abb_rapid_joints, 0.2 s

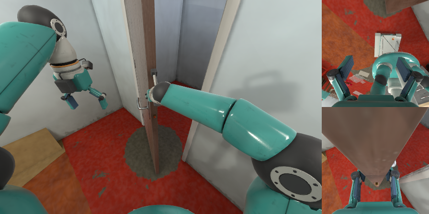R joints -36 27 87 -56 33 51, 612 44 1131, 79 23 -57, 28 -96 0, 40. L joints -15 17 53 -21 113 7, 438 254 1198, 0 0 -100, 0 -100 0, 96. Torso joints 467. Camera 145 0 1452, 76 0 -65, 0 -100 0
T_ROB_R: MoveAbsJ [-36.4,27.0,87.2,-56.5,33.0,50.5], vmax, fine, tool0;
T_ROB_R: g_MoveTo 39.7;
T_ROB_L: MoveAbsJ [-14.8,17.3,53.0,-21.1,113.5,6.9], vmax, fine, tool0;
T_ROB_L: g_MoveTo 96.0;
Set_torso [466.6];

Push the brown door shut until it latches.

T_ROB_R: MoveAbsJ [-31.2,24.7,88.0,-48.8,28.6,38.7], vmax, fine, tool0;
T_ROB_R: g_MoveTo 29.9;
T_ROB_L: MoveAbsJ [-14.9,17.4,52.9,-21.2,113.5,7.0], vmax, fine, tool0;
